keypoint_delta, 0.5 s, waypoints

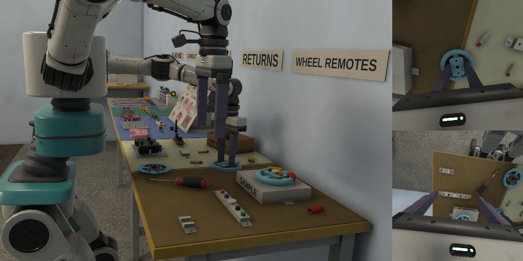R 38 165 802, 0 100 0, -27 0 96, 128. L 118 360 1144, 0 100 0, -63 0 78, 43. Base. Camera 379, 1 22 98, 100 -4 0

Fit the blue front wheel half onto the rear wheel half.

R500500500 L500490499508501490493500510 B500500500
